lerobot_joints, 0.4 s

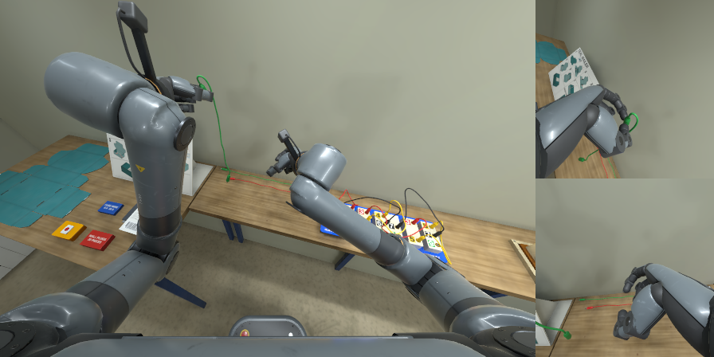R joints 25 33 -40 134 12 -87 112, 524 -19 242, 26 67 -70, 85 -50 -17, 19, tips 17 22 107, 26 71 109, 6 44 75, -13 40 67. L joints 35 13 -12 141 2 -109 109, 534 135 452, 65 -66 -38, -63 -75 21, 0, tips 17 -36 108, 25 -57 109, 6 -45 63, -14 -43 56. Torso joints 719. Base. Head 0 48. Camera 129 0 622, 67 0 -74, 0 -100 0
{"right_j1.pos": 24.9, "right_j2.pos": 32.6, "right_j3.pos": -39.7, "right_j4.pos": 133.7, "right_j5.pos": 12.0, "right_j6.pos": -87.0, "right_j7.pos": 111.5, "right_grip.pos": 20, "right_thumb_x.pos": 17.1, "right_thumb_y.pos": 21.9, "right_thumb_z.pos": 107.4, "right_index_x.pos": 26.1, "right_index_y.pos": 70.6, "right_index_z.pos": 108.9, "right_middle_x.pos": 5.6, "right_middle_y.pos": 44.0, "right_middle_z.pos": 74.9, "right_ring_x.pos": -13.1, "right_ring_y.pos": 40.5, "right_ring_z.pos": 66.7, "left_j1.pos": 35.4, "left_j2.pos": 13.4, "left_j3.pos": -12.3, "left_j4.pos": 140.6, "left_j5.pos": 1.8, "left_j6.pos": -108.6, "left_j7.pos": 109.2, "left_grip.pos": 0, "left_thumb_x.pos": 17.2, "left_thumb_y.pos": -36.0, "left_thumb_z.pos": 107.6, "left_index_x.pos": 24.8, "left_index_y.pos": -56.9, "left_index_z.pos": 109.0, "left_middle_x.pos": 5.6, "left_middle_y.pos": -45.1, "left_middle_z.pos": 63.2, "left_ring_x.pos": -13.6, "left_ring_y.pos": -43.3, "left_ring_z.pos": 56.4, "t1.pos": 719.0, "forward.pos": 0.0, "left.pos": 0.0, "turn_left.pos": 0.0, "pan.pos": -0.1, "tilt.pos": 47.9}

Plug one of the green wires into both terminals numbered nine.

{"right_j1.pos": 24.7, "right_j2.pos": 32.7, "right_j3.pos": -39.5, "right_j4.pos": 133.8, "right_j5.pos": 12.1, "right_j6.pos": -86.9, "right_j7.pos": 111.4, "right_grip.pos": 20, "right_thumb_x.pos": 17.0, "right_thumb_y.pos": 21.7, "right_thumb_z.pos": 107.4, "right_index_x.pos": 26.5, "right_index_y.pos": 70.6, "right_index_z.pos": 108.9, "right_middle_x.pos": 5.6, "right_middle_y.pos": 43.5, "right_middle_z.pos": 74.6, "right_ring_x.pos": -13.4, "right_ring_y.pos": 40.4, "right_ring_z.pos": 66.8, "left_j1.pos": 35.5, "left_j2.pos": 13.4, "left_j3.pos": -12.5, "left_j4.pos": 140.4, "left_j5.pos": 1.6, "left_j6.pos": -108.7, "left_j7.pos": 109.3, "left_grip.pos": 0, "left_thumb_x.pos": 20.4, "left_thumb_y.pos": -48.8, "left_thumb_z.pos": 99.9, "left_index_x.pos": 23.8, "left_index_y.pos": -45.1, "left_index_z.pos": 101.5, "left_middle_x.pos": 5.6, "left_middle_y.pos": -45.0, "left_middle_z.pos": 62.8, "left_ring_x.pos": -13.6, "left_ring_y.pos": -43.2, "left_ring_z.pos": 56.4, "t1.pos": 719.0, "forward.pos": 0.0, "left.pos": 0.0, "turn_left.pos": -0.3, "pan.pos": -0.1, "tilt.pos": 47.9}
